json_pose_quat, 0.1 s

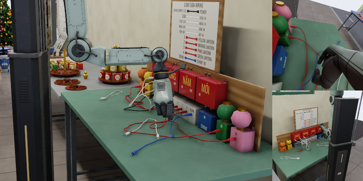R 492 -71 69, 27 26 -93, -19 -93 -31, 10, tips 22 36 129, 23 76 131, 8 53 89, -13 49 80. Base. Camera 313 -1598 546, 1 97 -23, 100 -1 2
{"arm": {"position": [0.492, -0.071, 0.069], "rotation": [0.147, -0.975, 0.114, -0.121], "gripper": 0.010, "thumb": [0.022, 0.036, 0.129], "index": [0.023, 0.076, 0.131], "middle": [0.008, 0.053, 0.089], "ring": [-0.013, 0.049, 0.080]}, "base": [0.000, 0.000, 0.000]}

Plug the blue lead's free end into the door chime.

{"arm": {"position": [0.470, -0.104, 0.064], "rotation": [0.103, -0.954, 0.253, -0.127], "gripper": 0.009}}
